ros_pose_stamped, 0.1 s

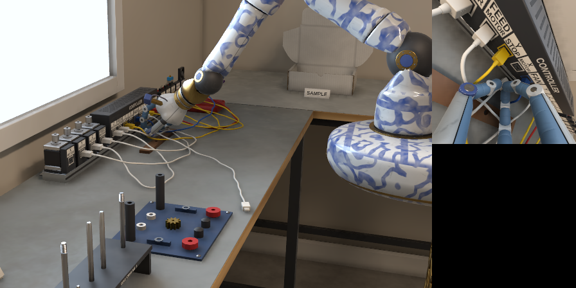R 737 -80 29, 76 -17 -63, 11 -92 38, 5, tips 0 -13 145, 5 3 142, -9 8 145. Base. Camera 111 1491 527, 25 -92 -31, -96 -27 2
pose: {position: {x: 0.7372, y: -0.0799, z: 0.0289}, orientation: {x: 0.893, y: 0.131, z: 0.401, w: 0.157}}
gripper: {position: 0.0046}
thumb: {thumb_x: 0.0000, thumb_y: -0.0131, thumb_z: 0.1452}
index: {index_x: 0.0048, index_y: 0.0026, index_z: 0.1421}
middle: {middle_x: -0.0092, middle_y: 0.0083, middle_z: 0.1449}
base: {forward: 0.0000, left: 0.0000, turn_left: 0.000}

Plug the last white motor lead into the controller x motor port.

pose: {position: {x: 0.7367, y: -0.0799, z: 0.0288}, orientation: {x: 0.893, y: 0.131, z: 0.400, w: 0.157}}
gripper: {position: 0.0016}
thumb: {thumb_x: 0.0000, thumb_y: -0.0105, thumb_z: 0.1441}
index: {index_x: 0.0073, index_y: 0.0041, index_z: 0.1435}
middle: {middle_x: -0.0077, middle_y: 0.0043, middle_z: 0.1433}
base: {forward: -0.0001, left: 0.0000, turn_left: 0.000}
